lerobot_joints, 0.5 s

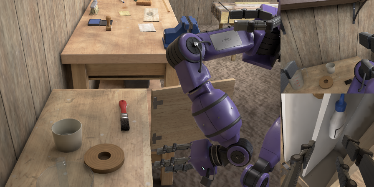R joints 128 46 -125 110 -120 105 59, 586 -252 720, 36 -82 -45, 45 -27 85, 55. L joints 108 54 -22 128 59 -61 -134, 556 -103 1238, 54 -84 -7, -83 -55 10, 128. Torso joints 261. Camera 1225 250 1423, -63 -61 -48, -70 72 0
{"right_j1.pos": 127.8, "right_j2.pos": 45.9, "right_j3.pos": -125.2, "right_j4.pos": 109.9, "right_j5.pos": -119.6, "right_j6.pos": 105.1, "right_j7.pos": 58.9, "right_grip.pos": 43, "left_j1.pos": 108.4, "left_j2.pos": 54.3, "left_j3.pos": -21.9, "left_j4.pos": 127.7, "left_j5.pos": 59.5, "left_j6.pos": -60.9, "left_j7.pos": -133.6, "left_grip.pos": 100, "t1.pos": 261.0}

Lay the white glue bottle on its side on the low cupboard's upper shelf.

{"right_j1.pos": 127.7, "right_j2.pos": 45.0, "right_j3.pos": -124.3, "right_j4.pos": 110.9, "right_j5.pos": -118.2, "right_j6.pos": 106.6, "right_j7.pos": 60.4, "right_grip.pos": 43, "left_j1.pos": 108.4, "left_j2.pos": 54.3, "left_j3.pos": -21.9, "left_j4.pos": 127.8, "left_j5.pos": 59.5, "left_j6.pos": -60.9, "left_j7.pos": -133.6, "left_grip.pos": 100, "t1.pos": 260.9}
